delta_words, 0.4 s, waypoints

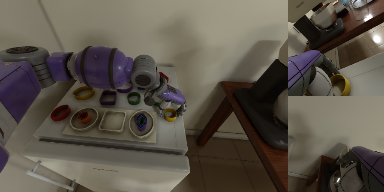R 340 -25 159, 0 100 0, 44 0 90, 96, tips 15 -12 123, 21 106 124, 4 106 125, -13 107 122. L 105 381 286, 0 100 0, -99 0 -15, 46, tips 15 -14 125, 24 -76 126, 7 -75 125, -10 -40 66. Base. Head 26 45. Camera 401, 0 70 71, 100 0 0

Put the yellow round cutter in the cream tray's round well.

R right 0 L left 4 up 27 near 1 close 17t500490499i499505499m500502499r500500496 B500500500 E501500
